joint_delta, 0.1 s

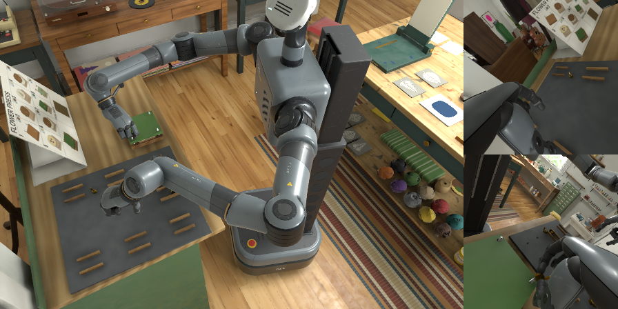R joints 70 35 -56 59 115 -92 -90, 609 -86 67, -3 6 -100, -57 82 7, 1, tips 16 33 108, 25 56 109, 6 45 63, -14 43 57. L joints 50 87 -51 117 71 -53 36, 598 281 152, -1 0 -100, -97 25 1, 37, tips 17 -10 123, 27 -82 125, 6 -44 75, -13 -41 67. Torso joints 649. Base. Camera 364 831 1046, -10 -62 -78, -99 15 0

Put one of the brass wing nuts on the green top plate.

R491505499512498507501499t503509496i499492495m500500500r500500500 L500500500500500500500499t500499501i500500500m500500500r500500500 B500500500
